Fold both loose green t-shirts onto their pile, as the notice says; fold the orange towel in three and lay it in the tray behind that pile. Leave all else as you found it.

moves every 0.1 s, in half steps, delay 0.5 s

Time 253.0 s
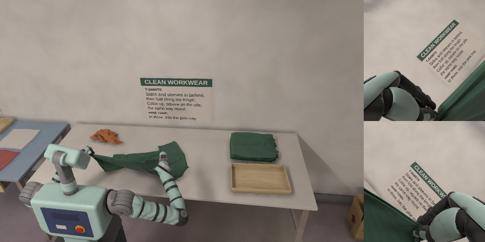C534 R447796591499578562499438578000t514535605i519541605m503536605e472801480 L323803620526576559469565430000t512471605i518459605m503460606e266822526

hold
hold
hold
hold
hold
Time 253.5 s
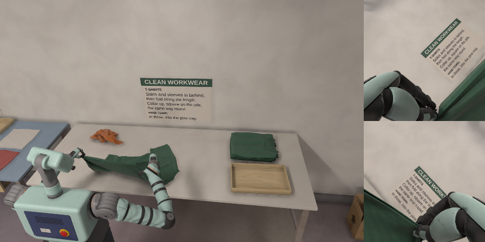C534 R440797589499579562499438579000t514535605i519541605m503537605e465801478 L315803618526577559468564430000t512471605i518459605m503460606e259822525

hold
hold
hold
hold
hold
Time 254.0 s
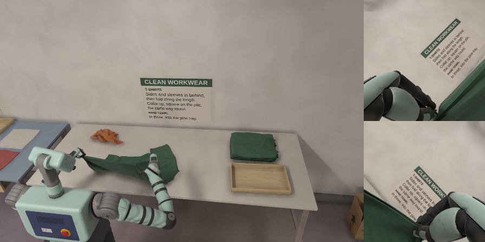C534 R439797588499579562499438579000t514535605i519541605m503537605e465801478 L314803618526577559468564430000t512471605i518459605m503460606e259822524

L498496498
Ri494471481
R494500496 L498498496
R478506491500502500500 L495510490
R465514486500504500500 L491520483
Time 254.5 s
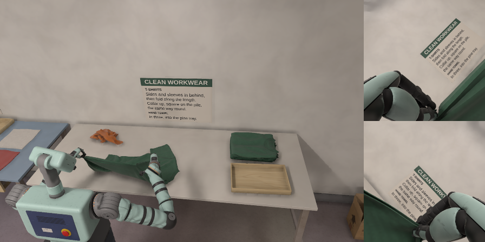C534 R439797589499579562499438579000t514535605i519541605m503537605e465801478 L315803618526577559468564430000t512471605i518459605m503460606e259822525

R459516482500504500500 L489524479
R457516482500504500500 L489524479
R457518482500504500500 L489526481
R459518484500504500500 L491526481
R459518484500504500500 L491524481
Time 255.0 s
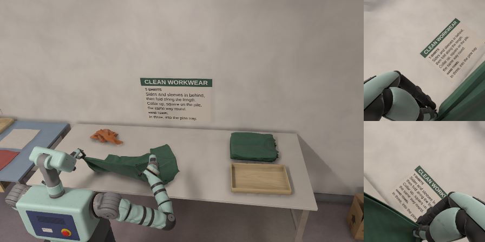C534 R435799587500579562500438579000t514535605i519541605m503536605e462805478 L314806616526577559468564430000t512471605i518459605m503460606e258823522

R459518482500504500500 L489524481
R457518482500504500500 L489524481
R461518482500506500500 L491524479
R469524476 L491526479
R478530471500504500500 L489526479
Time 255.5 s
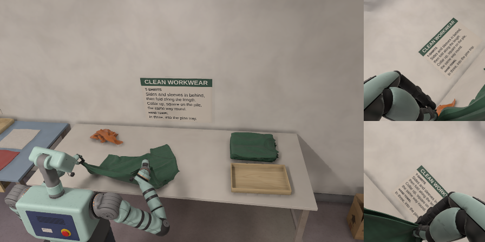C534 R424805583503579562503438579000t514535605i519541605m503536605e453815477 L312813611526577559468564430000t512471605i518459605m503460606e256826514

R484532469500504500500 L491524479
R484534467500504500500 L491524477
R484534467500504500500 L491526477
R482532469e478510463 L491526479
R482532471498504500500e478508463 L489526479498500500500
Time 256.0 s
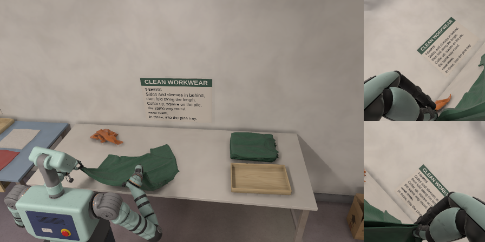C534 R415812577505579562507438578000t514535605i519541605m503536605e443824472 L309821606526577559468564430000t512471605i518459605m503460606e254828506

R484534469e474508461 L489526479
R484534469500504500500e472508456 L491524479
R482534469500504500500 L491526477
R484532469500504500500 L491524479
R486528471500504500500 L491522481
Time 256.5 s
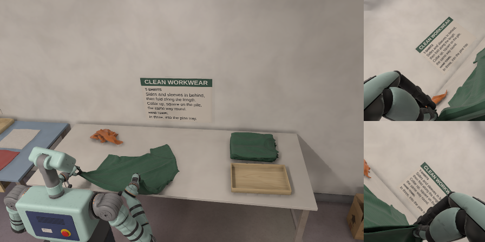C534 R411821569507579561509438578000t514535605i519541605m503536605e438827463 L307828601526577559468564430000t512471605i518459605m503460606e253829499

R491516481 L495512488
R496504494
hold
hold
hold
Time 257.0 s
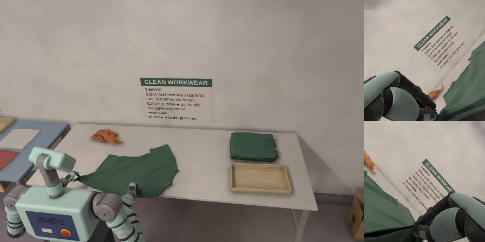C534 R407831561510579561512439578000t514535605i519541605m503536605e430829452 L304836596526577558468564430000t512471605i518459605m503460606e251829492

hold
R502496500
hold
hold
hold
